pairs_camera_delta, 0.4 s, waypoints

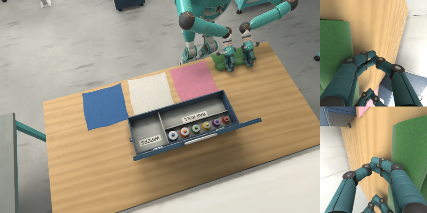R 468 -245 1335, 23 94 24, -16 -20 97, 0, tips 0 -1 144, 12 2 146, -12 4 146. L 599 -280 1348, 24 95 22, 15 18 -97, 0, tips 0 2 144, 12 -3 146, -12 -3 146. Base. Camera 1180, -2 -39 -92

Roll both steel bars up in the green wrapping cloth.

R: position x=-6 y=-19 z=+11 rotation rx=+7.5 ry=-2.3 rz=+0.8 thumb thumb_x=+0 thumb_y=+8 thumb_z=-4 index index_x=+0 index_y=-8 index_z=-4 middle middle_x=+0 middle_y=-5 middle_z=-3 | L: position x=-6 y=-18 z=+12 rotation rx=+7.9 ry=-1.9 rz=+0.6 grip=+1 thumb thumb_x=+0 thumb_y=-9 thumb_z=-5 index index_x=+0 index_y=+7 index_z=-4 middle middle_x=+0 middle_y=+6 middle_z=-3
